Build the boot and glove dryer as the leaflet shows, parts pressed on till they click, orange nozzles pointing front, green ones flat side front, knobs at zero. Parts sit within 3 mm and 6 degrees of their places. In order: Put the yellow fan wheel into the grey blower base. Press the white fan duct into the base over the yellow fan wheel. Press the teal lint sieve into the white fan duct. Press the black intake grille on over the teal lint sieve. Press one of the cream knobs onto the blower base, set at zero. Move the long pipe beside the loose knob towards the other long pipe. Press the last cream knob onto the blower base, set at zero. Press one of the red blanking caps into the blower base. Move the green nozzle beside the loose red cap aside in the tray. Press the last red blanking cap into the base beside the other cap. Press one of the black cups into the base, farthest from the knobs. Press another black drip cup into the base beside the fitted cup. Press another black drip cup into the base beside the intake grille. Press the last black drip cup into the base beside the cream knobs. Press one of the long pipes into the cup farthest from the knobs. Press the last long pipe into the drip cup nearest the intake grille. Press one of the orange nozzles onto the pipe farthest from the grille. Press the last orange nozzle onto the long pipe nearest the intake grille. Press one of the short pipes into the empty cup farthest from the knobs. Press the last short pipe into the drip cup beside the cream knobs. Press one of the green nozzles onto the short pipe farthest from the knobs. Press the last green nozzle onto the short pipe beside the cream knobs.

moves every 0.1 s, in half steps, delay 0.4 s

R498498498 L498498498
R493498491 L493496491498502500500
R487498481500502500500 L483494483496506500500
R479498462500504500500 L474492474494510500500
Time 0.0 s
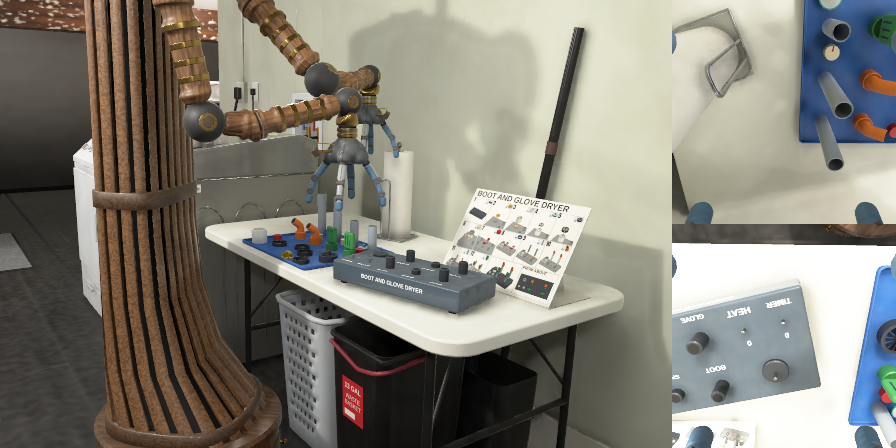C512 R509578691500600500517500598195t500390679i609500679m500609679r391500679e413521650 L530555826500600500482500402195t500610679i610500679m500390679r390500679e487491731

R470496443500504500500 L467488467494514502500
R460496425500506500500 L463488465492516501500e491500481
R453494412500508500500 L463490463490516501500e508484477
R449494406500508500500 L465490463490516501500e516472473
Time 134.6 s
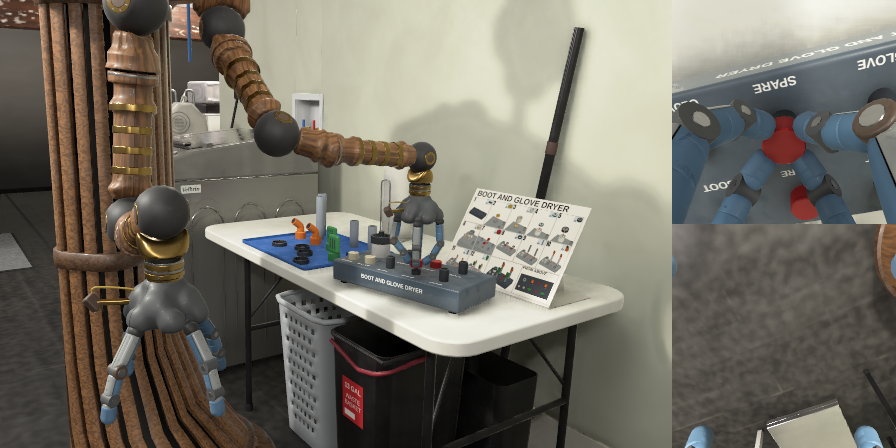C512 R437619474500600500557500582195t500390679i609500679m500609679r391500679e392572566 L558614657500600501402500518026t500523677i523501678m501477678r477500678e465526613

L498522502
L498516502
hold
hold
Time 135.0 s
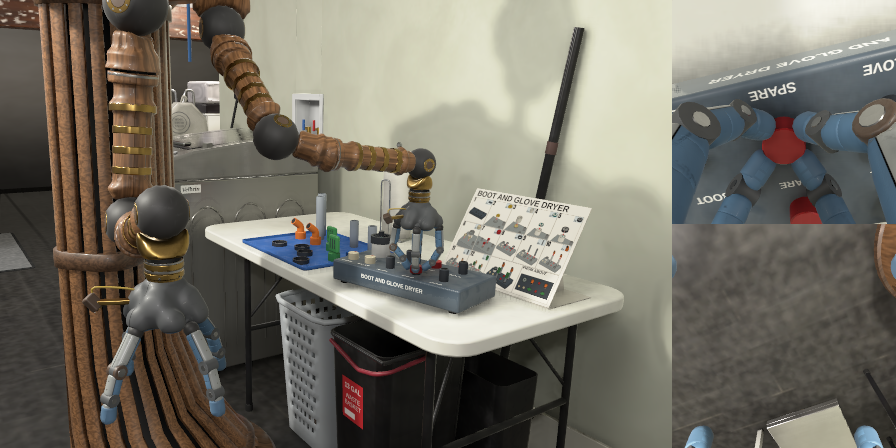C512 R437619474500600500557500582195t500390679i609500679m500609679r391500679e392572566 L558618658500600501402500518026t500523677i523501678m501477678r477500678e464528615

hold
L498502502
L498494502e502492494
L498492502
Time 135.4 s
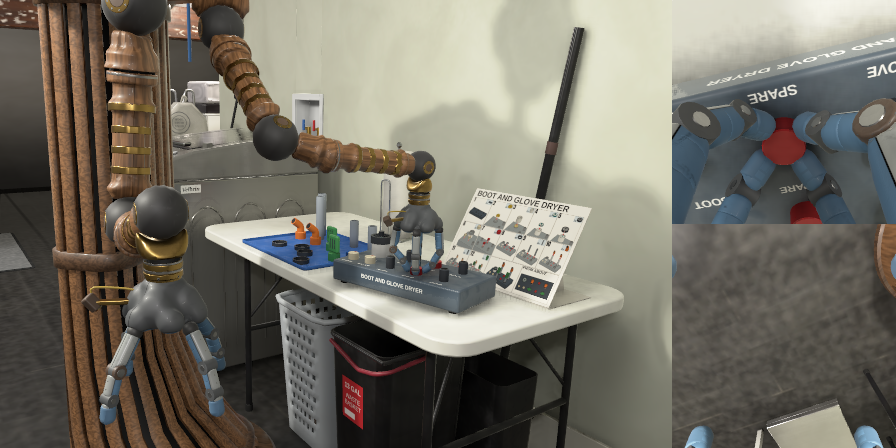C512 R437619474500600500557500582195t500390679i609500679m500609679r391500679e392572566 L558619657501600501402501518026t500523677i523501678m501477677r477500678e465529615

hold
hold
L498498502
L500502502t500482490i471500483m499528483r528500483
Lt500494497i490500495m500510495r510500495
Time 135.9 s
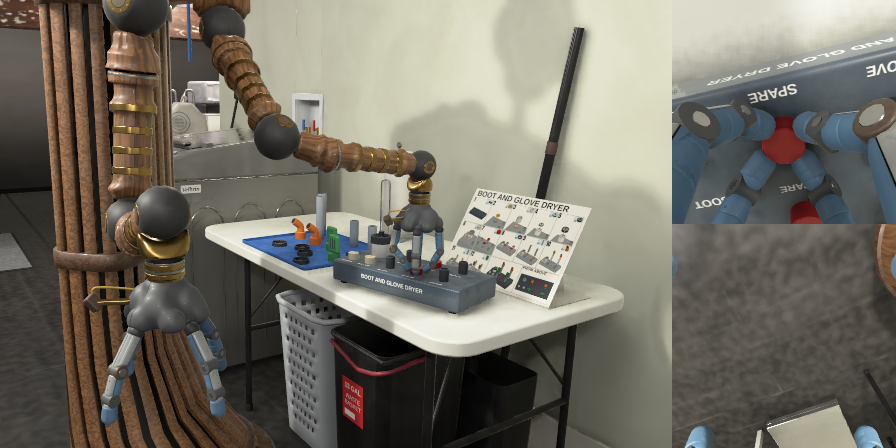C512 R437619474500600500557500582195t500390679i609500679m500609679r391500679e392572566 L558619658500600501402500518026t500523677i523501678m501477677r478500678e465528615

Lt500501500i501500500m500499500r499500500
Lt500501500m500499500
Lt500501500i501500500m500499500r499500500
L498502502t500502500i501500500m500498500r498500500
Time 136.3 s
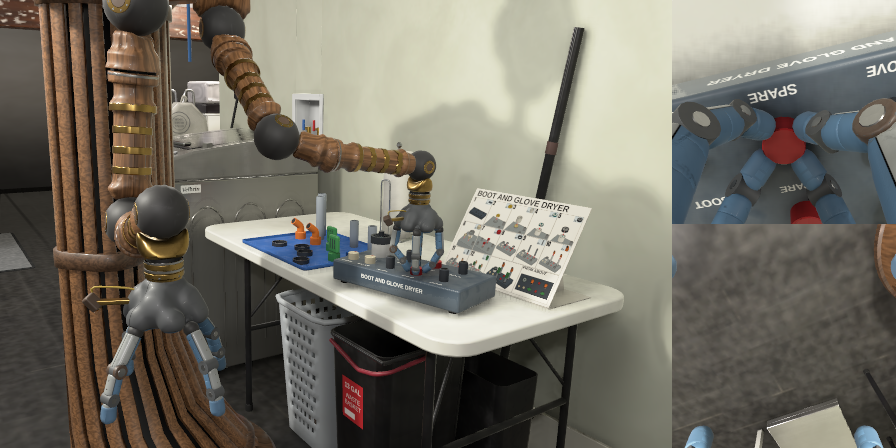C512 R437619474500600500557500582195t500390679i609500679m500609679r391500679e392572566 L558619658500600501402500518026t500523677i523501678m501477677r477500678e465528615

Lt500505500i505500500m500494500r494500500
Lt500506500i507499500m500492500r493500500
Lt500504500i505499500m500494500
Lt500501501m499497501
Lt500500501
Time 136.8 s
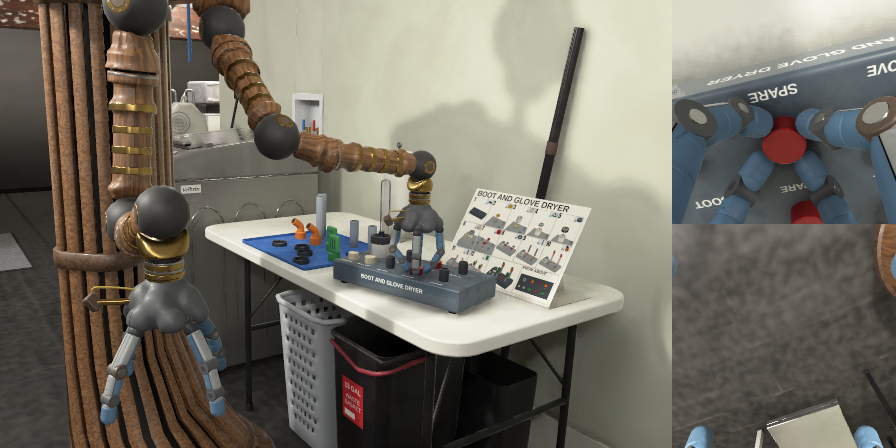C512 R437619474500600500557500582195t500390679i609500679m500609679r391500679e392572566 L558619657500600501402500518032t500527678i526501679m501475678r475500678e465528615

hold
hold
hold
hold
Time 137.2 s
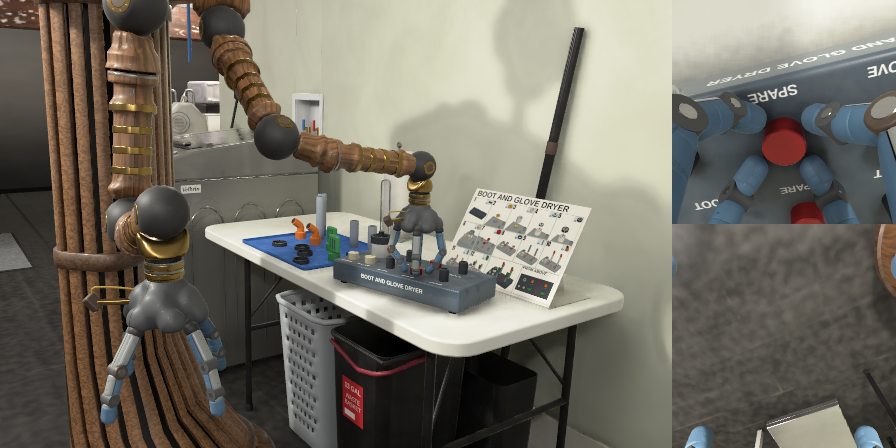C512 R437619474500600500557500582195t500390679i609500679m500609679r391500679e392572566 L558619657500600501402500518045t500532679i532500678m500467679r468500678e465528615

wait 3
L498484504
L498468506
L491450509500498500500
L482436523500494500500t500503500i503500500m500497500r497500500
L464438547500488502500t500509500i509500500m500492500r492500500e499482484
L448448570500482502500t500510500i510500500m500490500r490500500e499488490
L437458581500480502500e498496496
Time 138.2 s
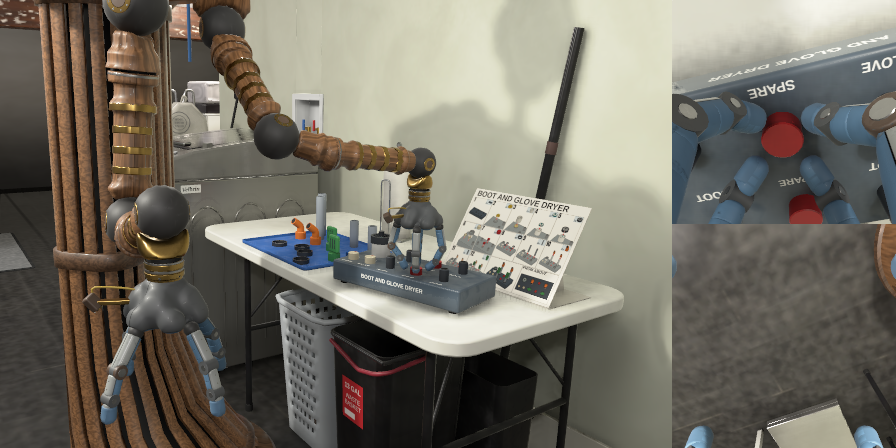C512 R437619474500600500557500582195t500390679i609500679m500609679r391500679e392572566 L558616658501600501402500518045t500532679i532500678m500468679r468500678e465528614

L433462587500478502500
L433466589500476502500
L433470589500478502500
L430482591500478502500e515506513
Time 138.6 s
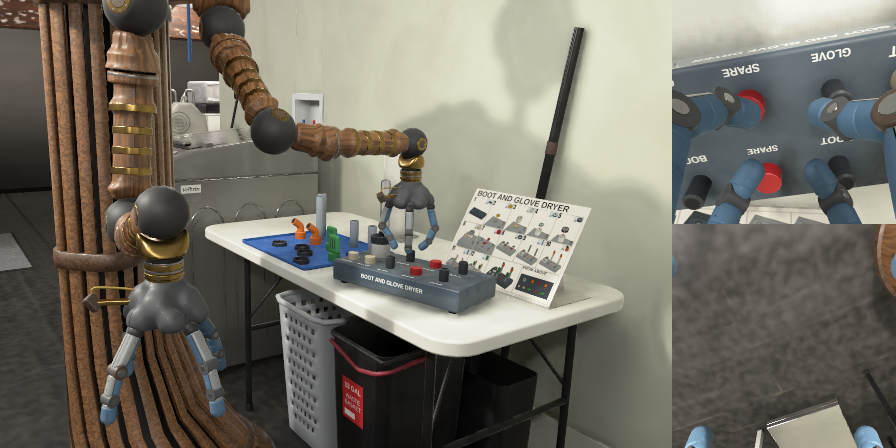C512 R437619474500600500557500582195t500390679i609500679m500609679r391500679e392572566 L551603667501600501400501509059t500540679i539500678m500461679r461500678e463525611

L430492593500476502500e519506518
L430498593500476502500e522512524
L428502593500476502500e524518530
L428510591500476500500e523520534
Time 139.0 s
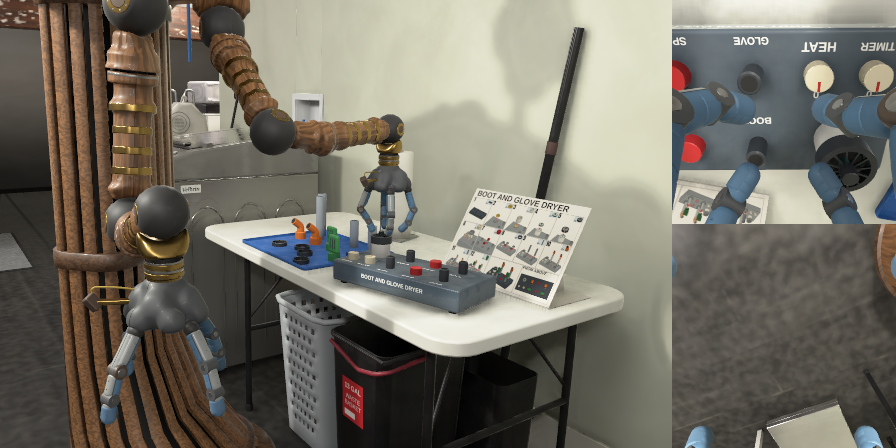C512 R437619474500600500557500582195t500390679i609500679m500609679r391500679e392572566 L537595685501600501400501493066t500542679i542500679m500457679r457500678e463526611

L430516591500478500500e525522540
L431520589500478502500
L433524589502476502500
L433526589502478500500
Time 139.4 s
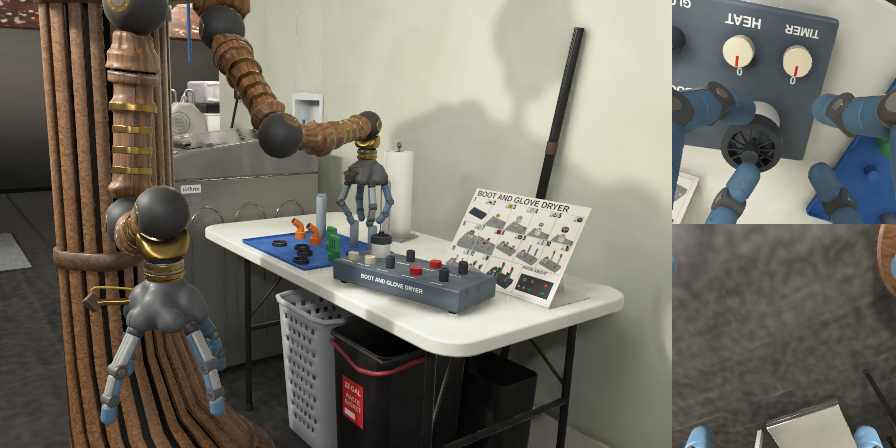C512 R437619474500600500557500582195t500390679i609500679m500609679r391500679e392572566 L522595705500600500403500475066t500542679i542500679m500457679r457500678e468528617

L433526589500478500500
L431526589500478500500
L431526589500478500500
L431526587500476500500
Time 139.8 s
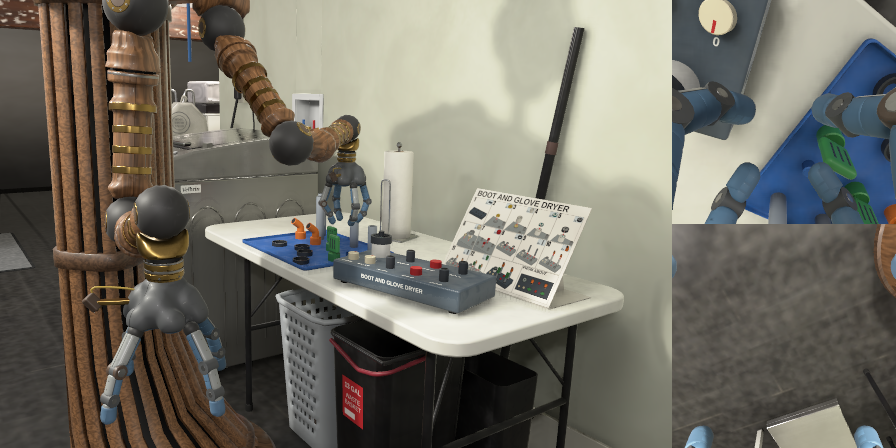C512 R437619474500600500557500582195t500390679i609500679m500609679r391500679e392572566 L507599725500600500409500458066t500542679i542500679m500457679r457500678e473533627

L433528587500476500500e522526576
L435534585502478500500
L440542577502482500500
L455556557502486500500
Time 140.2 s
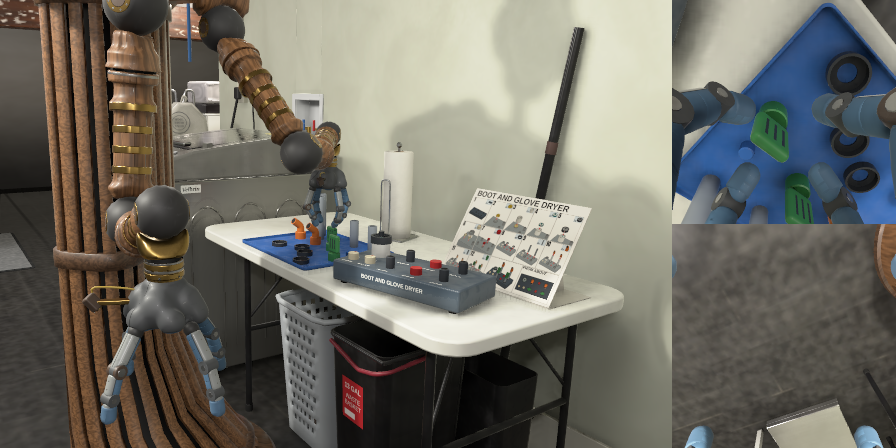C512 R437619474500600500557500582195t500390679i609500679m500609679r391500679e392572566 L492605744500600500417500444066t500542679i542500679m500457679r457500678e479541641

L471564538502490500500
L484554521
L491536509502498500500
L498516504
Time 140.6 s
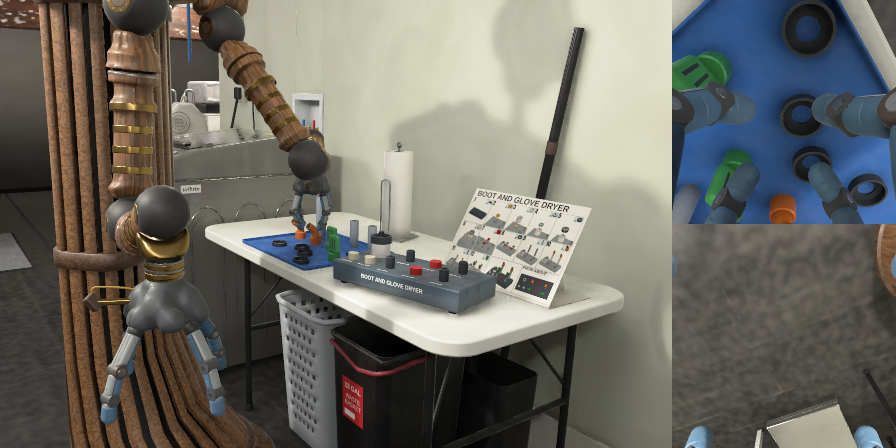C512 R437619474500600500557500582195t500390679i609500679m500609679r391500679e392572566 L479613762500600500428499431066t500542679i542500679m500457679r457500678e482547659

hold
L498500500
hold
hold
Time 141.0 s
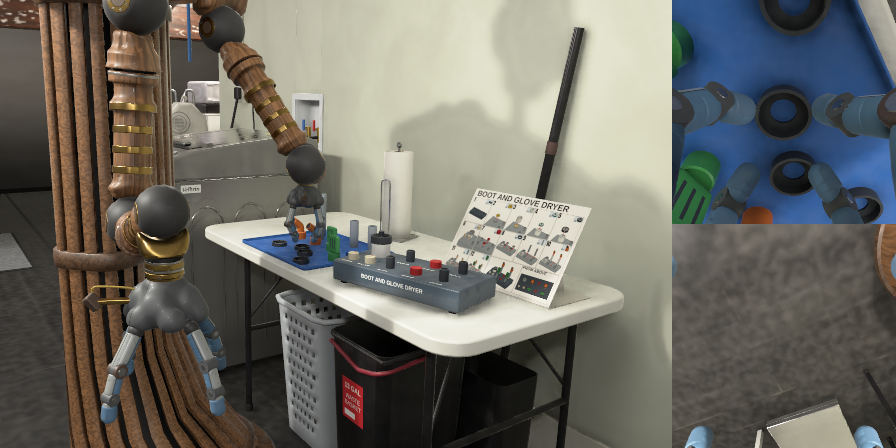C512 R437619474500600500557500582195t500390679i609500679m500609679r391500679e392572566 L474624768499600500431499427066t500542679i542500679m500457679r457500678e480550664

hold
hold
hold
hold
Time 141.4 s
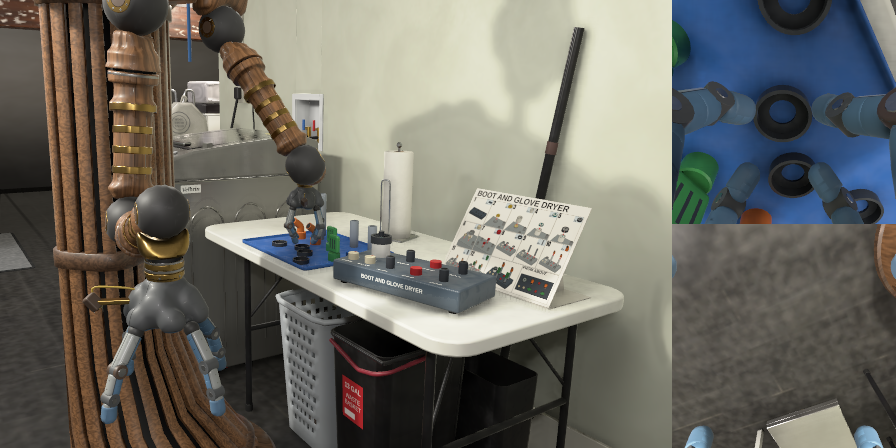C512 R437619474500600500557500582195t500390679i609500679m500609679r391500679e392572566 L474625768499600500431500427066t500542679i542500679m500457679r457500678e479550664

L500516498500500498500
L500532498
L498540502
L498540502
L498532502
L498522500
L498510500
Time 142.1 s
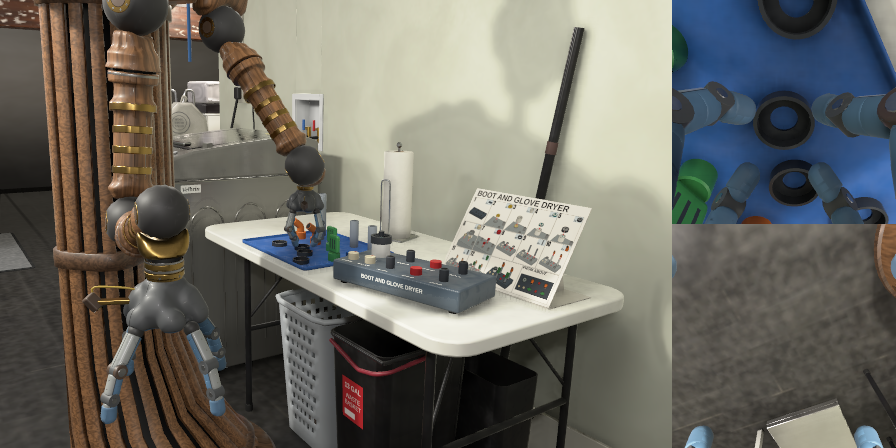C512 R437619474500600500557500582195t500390679i609500679m500609679r391500679e392572566 L474628767500600500431500427066t500542679i542500679m500457679r457500678e479551664

L500504500
hold
Lt500497500i498500500m500503500r502500500
Lt500495500i492500500m500505500r507500500
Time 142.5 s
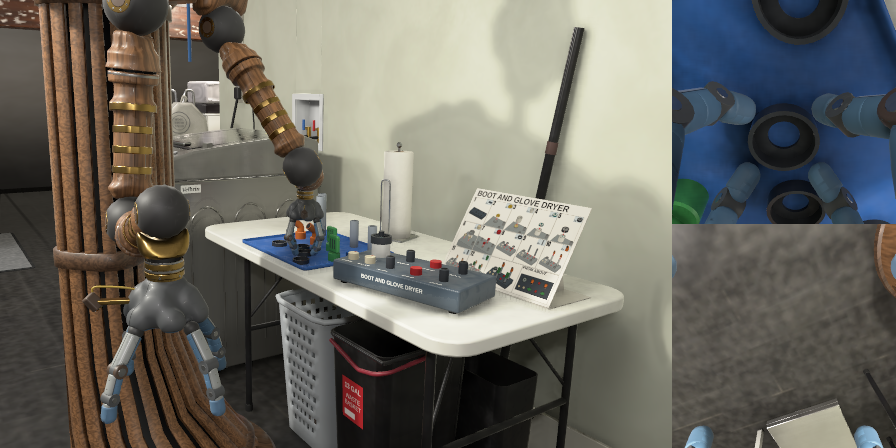C512 R437619474500600500557500582195t500390679i609500679m500609679r391500679e392572566 L474636767500600500431500427066t500542679i542500679m500457679r457500678e477552665

Lt500495500i496500500m500505500r509500500
Lt500495500i496500500m500505500r504500500
Lt500495500i496500500m500505500r504500500
Lt500498499i497500499m500503499r502500499
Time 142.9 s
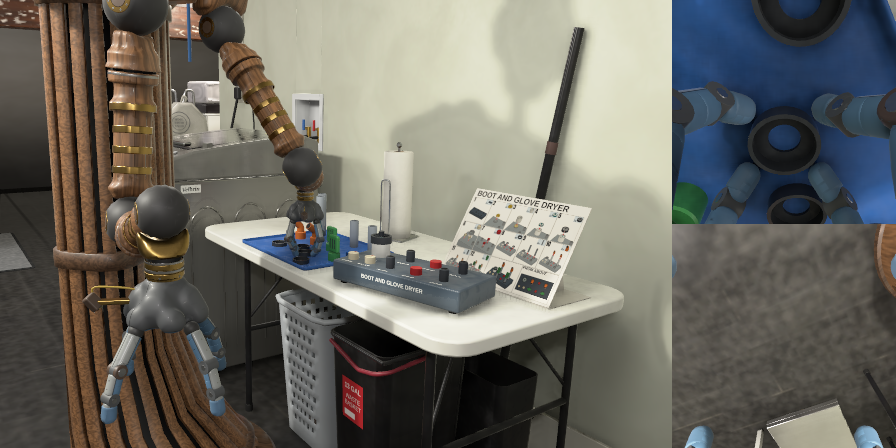C512 R437619474500600500557500582195t500390679i609500679m500609679r391500679e392572566 L474636767500600500431500427065t500542679i542500678m500458679r458500678e477552665

Lt500496498i493500497m500506497r507500497
Lt500493496i489500495m500511495r512500495
hold
hold
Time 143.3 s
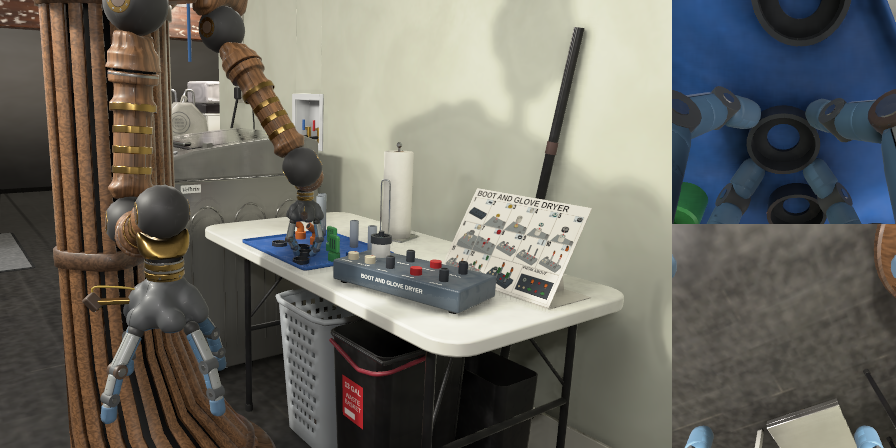C512 R437619474500600500557500582195t500390679i609500679m500609679r391500679e392572566 L474636767500600500431500427053t500536679i537500679m500463679r464500679e477552664

hold
L498486500
L500468500
L502446498e518488495
